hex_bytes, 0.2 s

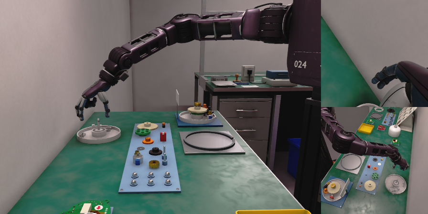R -213 233 818, 0 100 0, -94 0 -33, 67, tips 13 0 104, 20 79 105, 5 79 105, -9 34 56, -18 33 50. Base. Camera 332, 0 24 97, 100 1 0

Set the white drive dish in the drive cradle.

7817E280B805804AAF2BF800800800800800800800800800800800800800800800800800800
